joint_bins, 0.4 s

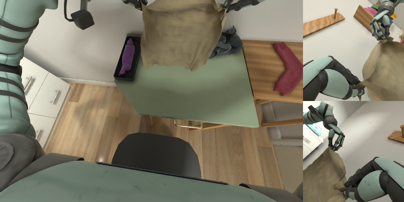R joints 65 76 -19 118 121 -52 5, 519 -128 1051, 25 51 -82, 37 73 57, 0, tips 12 32 105, 18 42 105, 4 44 105. L joints 72 65 -22 129 83 -66 52, 518 79 1050, 39 -41 -82, -57 60 -57, 0, tips 13 -32 106, 17 -43 106, 3 -39 106. Torso joints 128. Base. Camera 209 10 1202, 33 8 -94, 13 -99 -4

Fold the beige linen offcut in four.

102 147 151 150 145 132 124 0 128 128 128 128 128 128 128 128 128 122 139 135 147 145 133 125 1 128 128 128 128 128 128 128 128 128 128 128 128 128
